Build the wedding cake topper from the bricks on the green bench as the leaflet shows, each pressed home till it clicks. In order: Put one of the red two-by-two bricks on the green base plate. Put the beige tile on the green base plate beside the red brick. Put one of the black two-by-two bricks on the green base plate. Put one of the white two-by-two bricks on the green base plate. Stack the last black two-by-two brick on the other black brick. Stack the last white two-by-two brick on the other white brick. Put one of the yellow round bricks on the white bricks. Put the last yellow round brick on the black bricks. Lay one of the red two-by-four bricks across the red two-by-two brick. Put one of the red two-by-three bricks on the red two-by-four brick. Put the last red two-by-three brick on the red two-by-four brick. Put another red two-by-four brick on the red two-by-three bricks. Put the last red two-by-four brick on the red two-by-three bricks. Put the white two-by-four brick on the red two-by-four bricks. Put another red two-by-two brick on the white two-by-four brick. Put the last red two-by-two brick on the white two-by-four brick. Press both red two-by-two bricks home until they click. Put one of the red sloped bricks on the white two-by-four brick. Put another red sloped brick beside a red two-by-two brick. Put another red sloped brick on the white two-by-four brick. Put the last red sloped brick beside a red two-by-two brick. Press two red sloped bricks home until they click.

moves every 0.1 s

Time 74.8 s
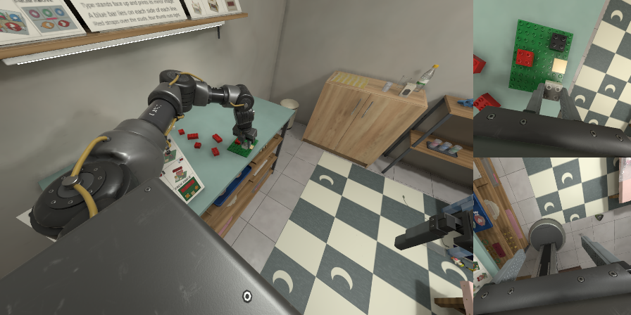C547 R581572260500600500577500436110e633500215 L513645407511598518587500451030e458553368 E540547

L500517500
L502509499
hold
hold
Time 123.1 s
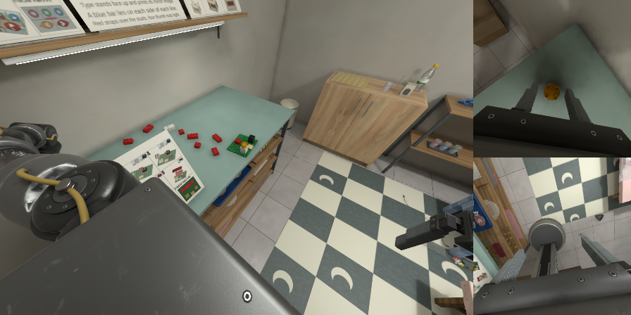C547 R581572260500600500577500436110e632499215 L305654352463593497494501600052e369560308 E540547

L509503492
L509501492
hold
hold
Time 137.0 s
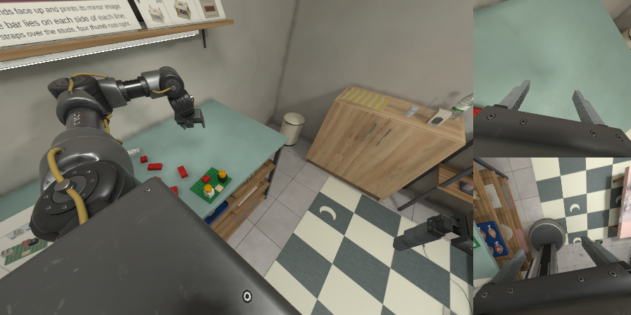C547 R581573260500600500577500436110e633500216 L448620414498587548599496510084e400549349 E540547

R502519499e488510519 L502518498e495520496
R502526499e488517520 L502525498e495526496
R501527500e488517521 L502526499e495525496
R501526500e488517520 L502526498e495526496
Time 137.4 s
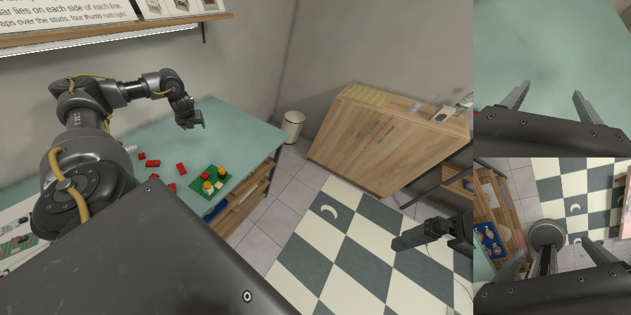C547 R581575260500600500577500436110e633501216 L448621414498587549599496510084e400550349 E540547

R502525499e488516519 L502524498e495526496
R502523499e488515518 L502522498e495525496
R502521499e488514517 L501520498e495523496
R501516499e486511515 L502515498e495522496
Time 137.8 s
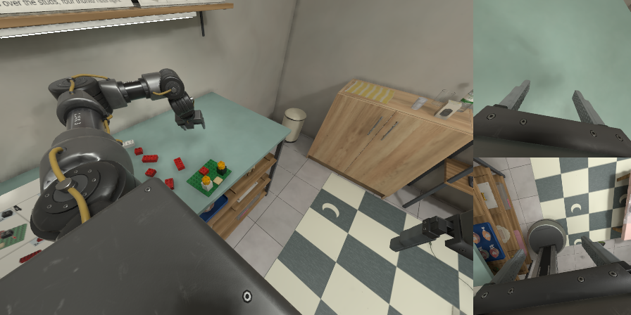C547 R581575260500600500577500436110e632501216 L447621414498587549599496510084e400550349 E540547

hold
hold
hold
hold
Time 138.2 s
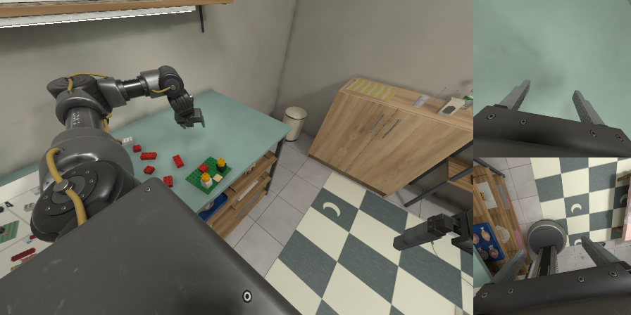C547 R581573260500600500577500436110e632500216 L447619414498587549599496510084e400549349 E540547

R502502500 L502501498
hold
L496497496497498499500
L487491492493496497500
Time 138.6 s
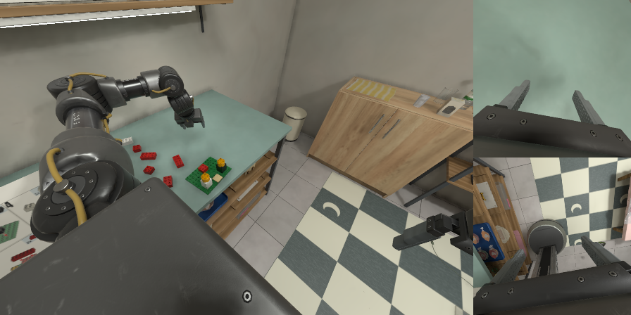C547 R581573260500600500577500436110e632500216 L447619414498588548599496511084e400549349 E540547

L470486496494494500500
L451485506498493507500
L438487516502492512500
L433491519504491514500
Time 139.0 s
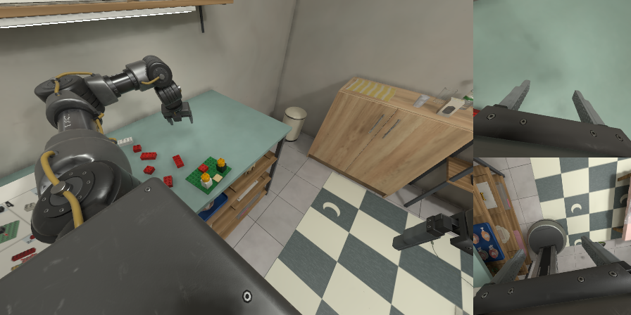C547 R581573260500600500577500436110e632500216 L430614416489589544598503520084e395549346 E540547

L432498514501489512500
L431505506496486508500
L431512497490484504500
Re488493518 L433518490486482500500e506498505
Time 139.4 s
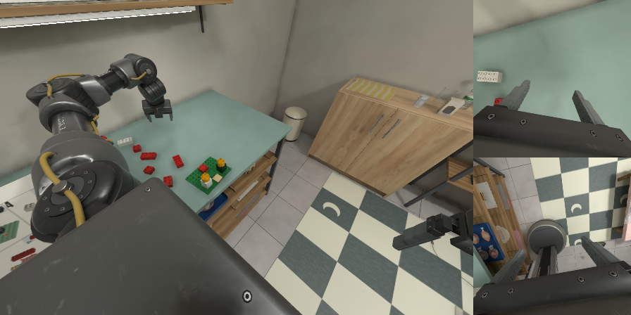C547 R581573260500600500577500436110e632500216 L402615421472589536592515536084e393549343 E540547

L435521483485480498500e513495510
L435517479486477498500e519494515
L436512477490477499500
L431507470494477502500
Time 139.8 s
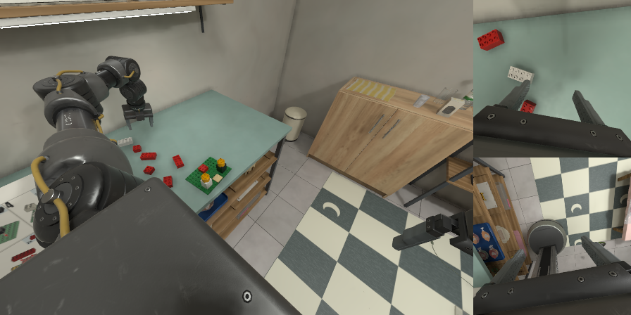C547 R581573260500600500577500436110e632500216 L376622414468594510579521557084e396548346 E540547

L436500473501478500500
L440495475507479499500
L448493479510481499500
L455494478509484500500
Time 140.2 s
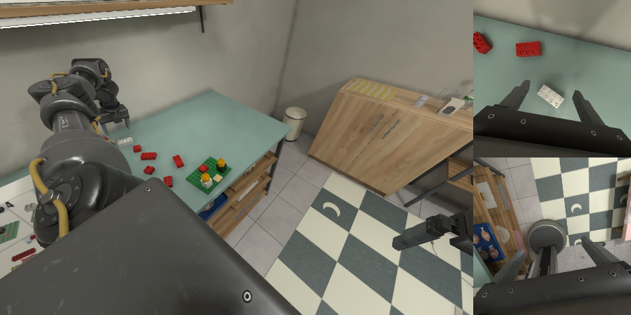C547 R581573260500600500577500436110e632500216 L351622407468595505560516578084e393549344 E540547

L463495480507486499500
L488494506512492495500e545514535
L472494494513489500500e531528524
L464503477507490504500e495530495
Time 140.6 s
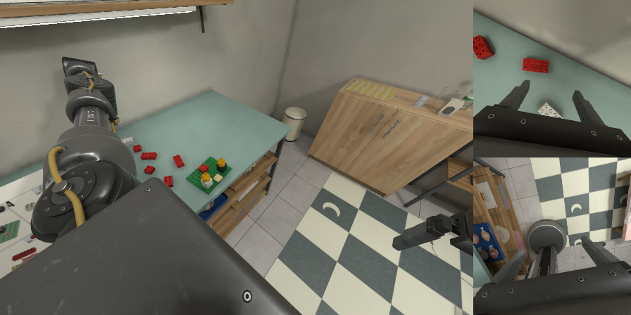C547 R581573260500600500577500436110e632500215 L338621409471595514548501588084e405552353 E540547

L464510467502491504500e474520481
L488512482502497501500e481511486
Le490507491
hold
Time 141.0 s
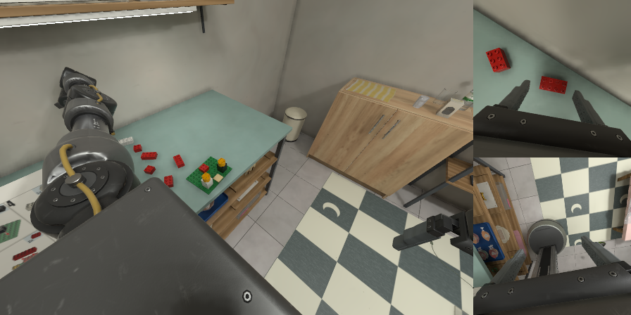C547 R581573260500600500577500436110e633500216 L326625402468594513541501591084e401557349 E540547

hold
hold
hold
L507499491
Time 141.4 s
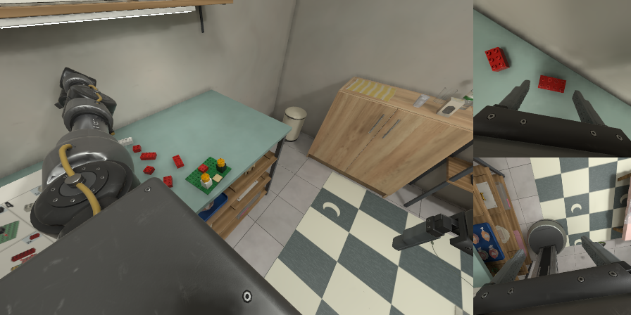C547 R581573260500600500577500436110e632500216 L326624402467594513541501591084e400557349 E540547

L507502492
L506508494
L504514494502499502500
L503519494e490512491
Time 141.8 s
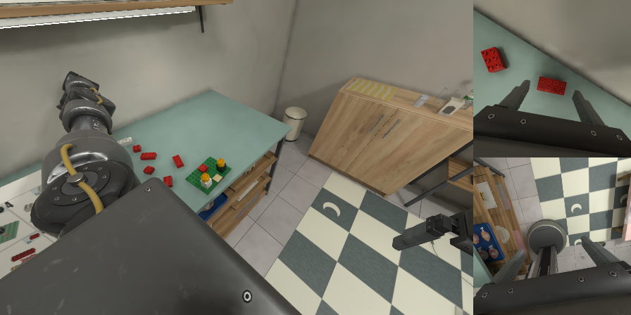C547 R581573260500600500577500436110e632500216 L325628403467593513540502592084e398558347 E540547

L503518495e493515493
L505514493e497518494
L507508493e498515496
L508503492e499513497
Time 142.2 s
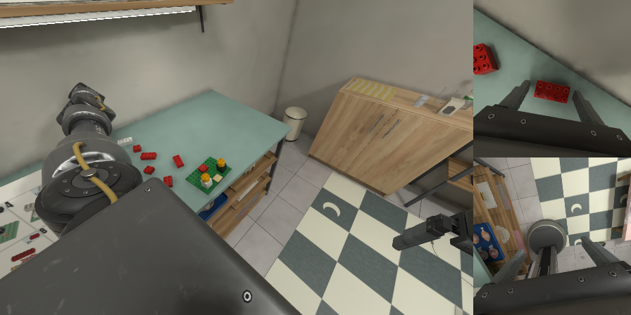C547 R581573260500600500577500436110e632500216 L324635404466593514540501592084e397561346 E540547

Le499510497
L508497492
hold
hold
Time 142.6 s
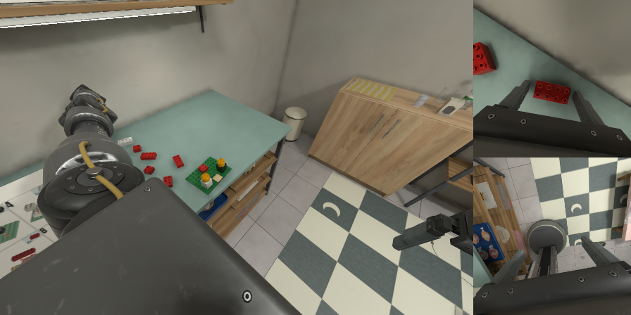C547 R581573260500600500577500436110e632500216 L324636404466593514540501592084e397562346 E540547

L509496491501500501460
L508496491501500501460
L508496492501500500460
L508496492501500500460
